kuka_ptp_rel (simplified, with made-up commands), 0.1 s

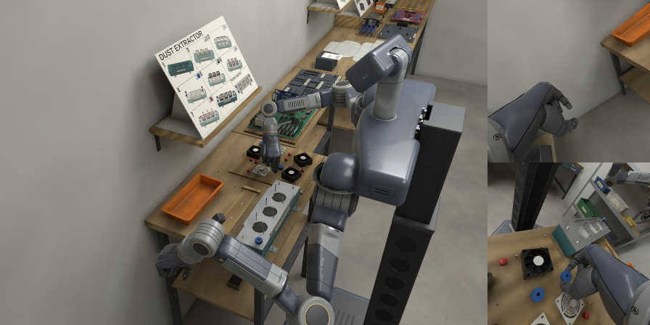R joints 54 78 -99 80 117 -83 -99, 422 -216 47, 0 0 -100, -50 86 0, 10, tips 15 29 124, 16 63 125, 6 44 66, -9 40 58, -21 40 53. L joints 93 59 -61 101 65 -84 -7, 418 464 153, -1 0 -100, -100 1 1, 11, tips 15 -29 125, 15 -65 126, 7 -44 74, -10 -40 66, -21 -39 60. Torso joints 552. Base. Camera -69 1030 1064, 36 -72 -59, -90 -45 -1

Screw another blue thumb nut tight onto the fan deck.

R: PTP_REL {A1 -1.75, A2 0.64, A3 0.73, A4 2.22, A5 0.24, A6 1.35, A7 3.67}
R: GRIP(0.0)
L: PTP_REL {A1 -0.02, A2 0.07, A3 0.05, A4 0.04, A5 0.05, A6 -0.06, A7 0.06}
L: GRIP(10.2)
